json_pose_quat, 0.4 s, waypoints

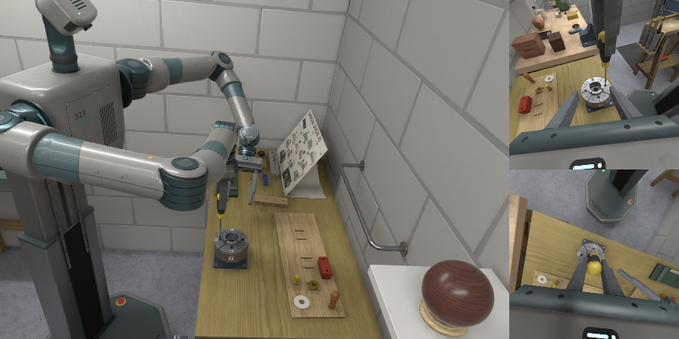R 447 170 254, 0 0 -100, -57 82 0, 31. L 467 277 198, 17 -77 -61, -98 -22 0, 75. Camera 843 -751 1043, -25 80 -54, 93 35 8
{"right": {"position": [0.447, 0.170, 0.254], "rotation": [0.000, 0.298, -0.955, 0.000], "gripper": 0.031}, "left": {"position": [0.467, 0.277, 0.198], "rotation": [0.274, 0.702, -0.561, 0.343], "gripper": 0.075}}

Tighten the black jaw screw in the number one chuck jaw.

{"right": {"position": [0.448, 0.169, 0.252], "rotation": [0.002, 0.597, -0.802, 0.000], "gripper": 0.021}, "left": {"position": [0.468, 0.277, 0.197]}}
